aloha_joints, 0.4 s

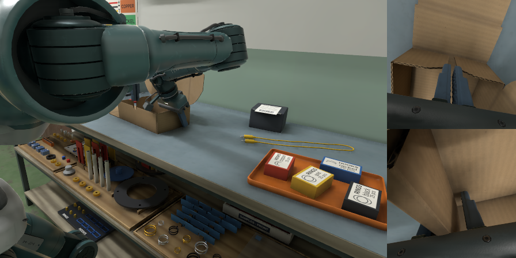R joints 94 10 -108 90 -116 70 -88, 528 13 19, 47 -1 -88, 5 100 2, 30. L joints 102 46 -107 92 98 -81 -48, 503 242 73, 2 0 -100, 100 -4 2, 5. Torso joints 321. Base. Camera -111 -560 307, 73 59 -34, 64 -77 4
[1.783, 0.800, -1.861, 1.611, 1.704, -1.418, -0.832, 0.04, 1.636, 0.169, -1.888, 1.574, -2.021, 1.228, -1.531, 0.27, 0.321, 0.000, 0.000, 0.000]

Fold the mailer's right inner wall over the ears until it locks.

[1.778, 0.798, -1.864, 1.608, 1.707, -1.417, -0.835, 0.07, 1.655, 0.169, -1.892, 1.595, -2.041, 1.246, -1.509, 0.27, 0.320, 0.000, 0.000, 0.000]
